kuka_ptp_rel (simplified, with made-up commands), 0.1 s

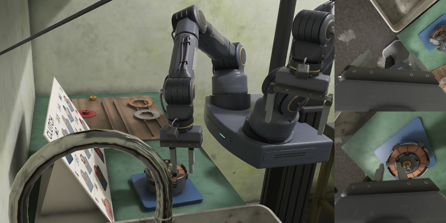R joints -43 75 16 61 -24 64 1, 384 253 84, -10 5 -99, 89 -45 -12, 36. L joints 9 -28 -23 119 -28 77 18, 178 422 280, 0 0 -100, 71 -70 0, 110. Torso joints 533. Base. Camera 708 1115 611, -28 -89 -37, -96 28 6

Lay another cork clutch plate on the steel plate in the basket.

R: GRIP(42.1)
